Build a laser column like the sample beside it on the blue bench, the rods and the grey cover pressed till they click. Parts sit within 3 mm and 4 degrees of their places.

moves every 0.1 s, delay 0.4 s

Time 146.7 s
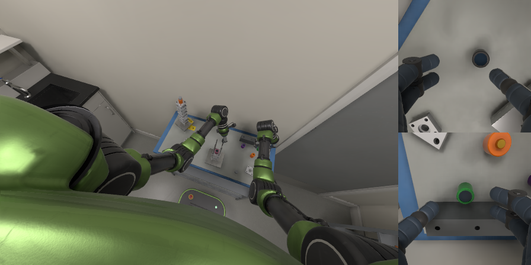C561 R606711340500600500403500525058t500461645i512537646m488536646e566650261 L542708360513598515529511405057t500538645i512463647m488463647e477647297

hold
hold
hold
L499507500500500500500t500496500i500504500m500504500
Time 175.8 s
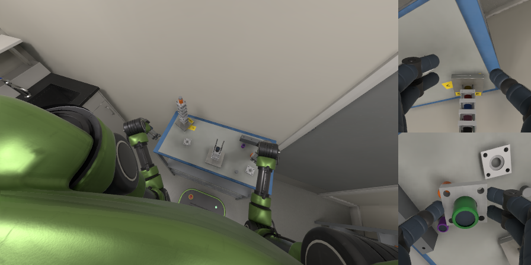C561 R587696319501600500437500423046t500469645i512532647m488532647e556657223 L429683352524595520435500576057t500538645i512463646m488463647e457657251

R452449503500491501500
R451450503500491500500
R449452503500491500500
R447454504500490500500
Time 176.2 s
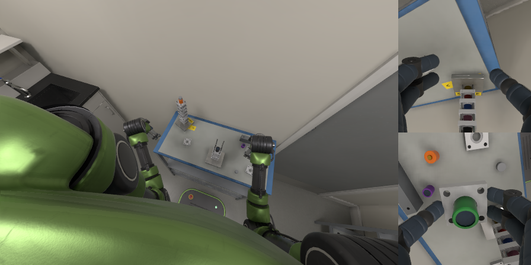C561 R571680321500600500445500416046t500469645i512532647m488532647e557657226 L429683352524595520435500576057t500538645i512463646m488463647e457657251

R446458504500490501500
R444463505499490501500
R445471505500492501500
R448480505500493501500
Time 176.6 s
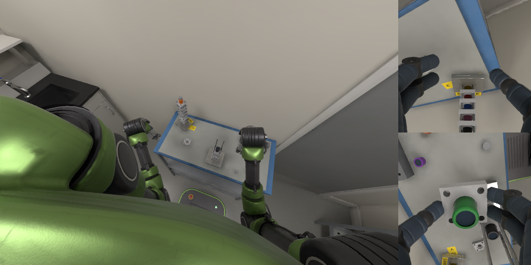C561 R555664322501600500454501411046t500469645i512532647m488532647e556657234 L429683352523595520435500576057t500538645i512463646m488463647e457657251

R455488504
R463495503500497500500
R474498501
hold
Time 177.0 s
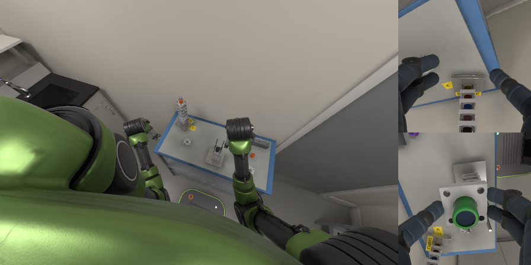C561 R537652324500600500464500407046t500469645i512532647m488532647e551655245 L429683352524595520435500576057t500538645i512463646m488463647e457657251

R494500499500500501500
hold
hold
R501499499
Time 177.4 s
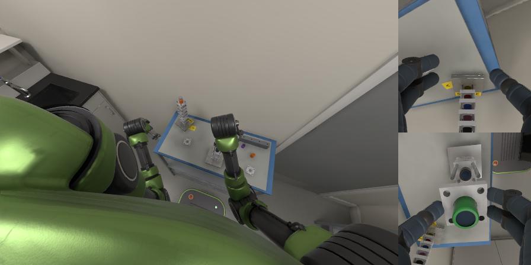C561 R526651325501600500467500406046t500469645i512532647m488532647e546653250 L429683352524595520435500576057t500538645i512463646m488463647e457657251

hold
hold
R501499498
R502499498
hold
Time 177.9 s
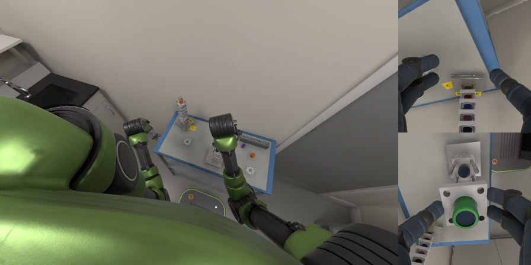C561 R525651325500600500467500406046t500469645i512532647m488532647e545653250 L429683352524595520435500576057t500538645i512463646m488463647e457657251

hold
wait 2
R503504497
R506509496
R507512496
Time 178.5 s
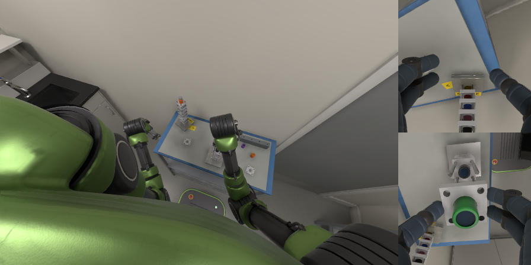C561 R525651325500600500467500406046t500469645i512532647m488532647e545653250 L429683352524595520435500576057t500538645i512463646m488463647e457657251

R507513496
R505512497
R503512497
R501511498
R501509499
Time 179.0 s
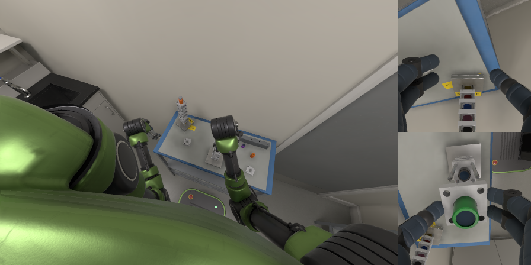C561 R526653324500600500467500406046t500469645i512532647m488532647e547654248 L429683352524595520435500576057t500538645i512463646m488463647e457657251

hold
R501503498
hold
hold
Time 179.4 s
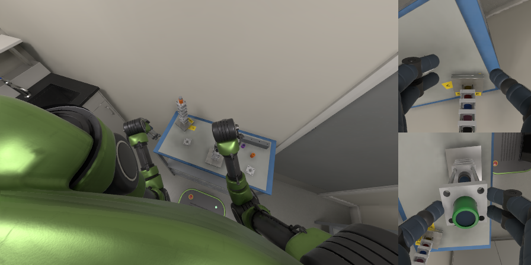C561 R527657324500600500467500406046t500469645i512532647m488532647e548655245 L429683352524595520435500576057t500538645i512463646m488463647e457657251

R500499499
hold
hold
R500505499
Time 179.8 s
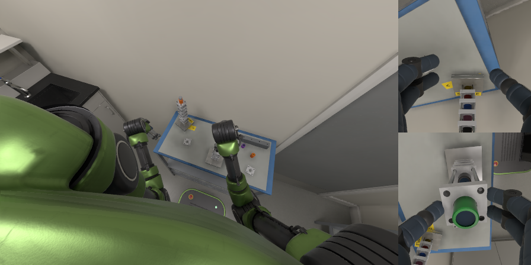C561 R528659324500600500467500406046t500469645i512532647m488532647e549655244 L429683352524595520435500576057t500538645i512463646m488463647e457657251

R500512498
R501521498
R501527498
R501535499
R501540499
R500538498
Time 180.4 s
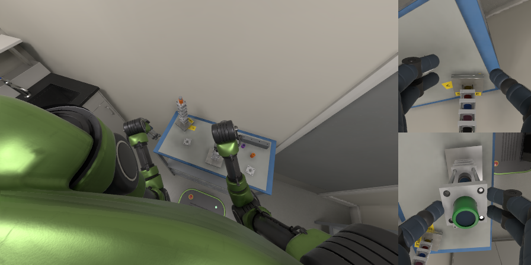C561 R527660324500600500467500406046t500469645i512532647m488532647e549655243 L429683352524595520435500576057t500538645i512463646m488463647e457657251

R500531498
R500519498
hold
hold
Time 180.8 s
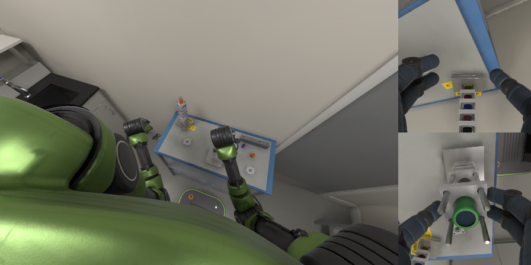C561 R527671324500600500467500406046t500469645i512532647m488532647e551656238 L429683352524595520435500576057t500538645i512463646m488463647e457657251

hold
hold
Rt500504499i500496499m500496499
Rt500500501i500499500m500499500
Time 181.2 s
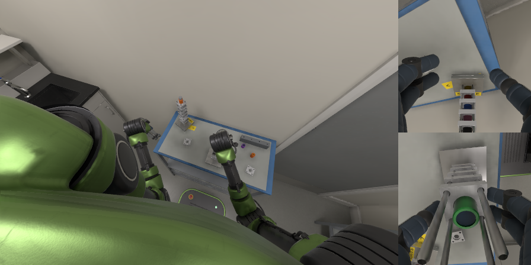C561 R527679324500600500467500406046t500469645i512532647m488532647e553657234 L429683352524595520435500576057t500538645i512463646m488463647e457657251

Rt500499500i500502500m500502500
Rt500498500i500503500m500503500
Rt500497499i500504500m500504500
Rt500496500i500504500m500504500
hold
Rt500497500
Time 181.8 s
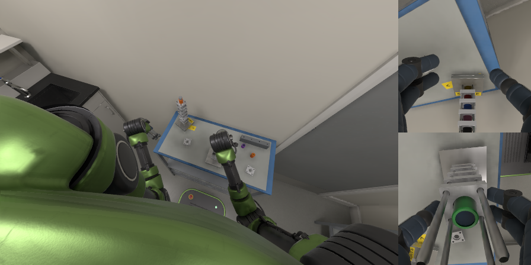C561 R527679324500600500467500406048t500467646i512532647m488532647e553657234 L429683352524595520435500576057t500538645i512463646m488463647e457657251

R500495499t500498500
R498488500500501500500
R490484504500505500500
R480486509500511500500
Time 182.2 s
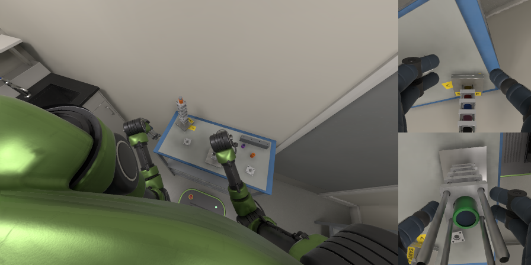C561 R527679324500600500467500406056t500464645i512537647m488537647e553657234 L429683352524595520435500576057t500538645i512463646m488463647e457657251

R468492516500517500500
R459496522500522500500
R459499527500524500500
R467500529500525500500
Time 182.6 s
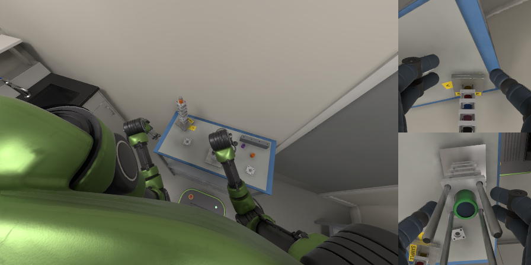C561 R526676325500600500464500407058t500462645i512537647m488537647e552657236 L429683352524595520435500576057t500538645i512463646m488463647e457657251

R483503529500524500500
R501505527501524500500
R522508525501524500500
R541511523501525500500
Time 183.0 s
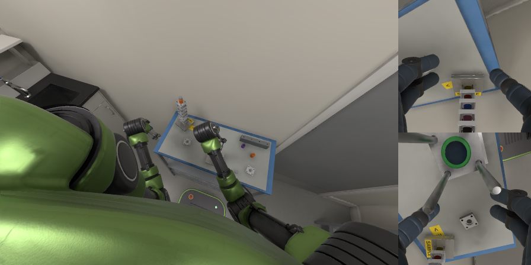C561 R515675331500600500446500416058t500462645i512537647m488537647e544654247 L429683352524595520435500576057t500538645i512463646m488463647e457657251

R557515520500525500500
R569518517500524500500
R575522514500523500500
R577525510500522500500
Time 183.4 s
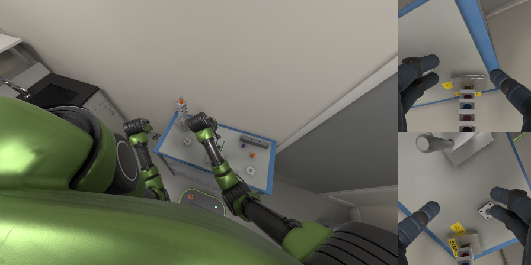C561 R514677341500600500423500436058t500462645i512537647m488537647e539650257 L429684352524595520435500576057t500538645i512463646m488463647e458657251

R577529507500521499500
R576533504500520499500
R572537501501519499500
R567541497501518499500
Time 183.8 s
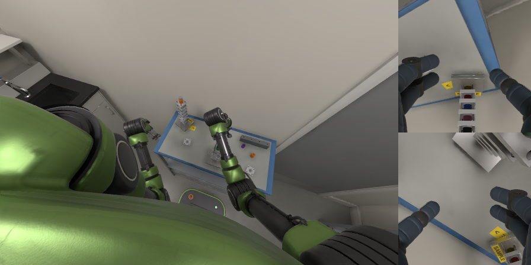C561 R535683347499600500409499459058t500462645i512537647m488537647e544650261 L429683352524595520435500576057t500538645i512463646m488463647e457657251

R559541494501516499500
R550539492500514500500
R540533492500511500500
R531527492500508500500
